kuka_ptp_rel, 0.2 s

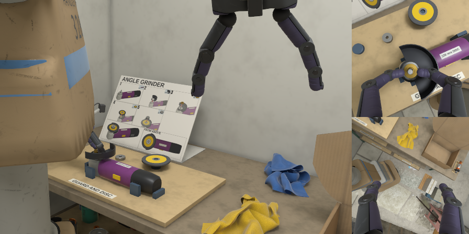R joints 114 42 -74 143 -84 17 -135, 306 -178 1235, 27 24 -93, 87 -48 13, 126, tips 0 -74 146, 0 74 147. L joints -39 31 38 99 -49 -30 141, 208 563 877, 44 11 -89, 24 -97 0, 23, tips 0 21 130, 0 -19 130. Torso joints 666. Base. Camera 53 -583 1316, 33 91 -27, 94 -33 4

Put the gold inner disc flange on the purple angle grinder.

L: PTP_REL {A1 -0.01, A2 -0.04, A3 -0.01, A4 -0.24, A5 0.14, A6 0.16, A7 -0.26}
L: GRIP(8.4)
L: SET_thumb({thumb_x 0.0, thumb_y 3.9, thumb_z 2.2})
L: SET_index({index_x 0.0, index_y -6.0, index_z 3.1})
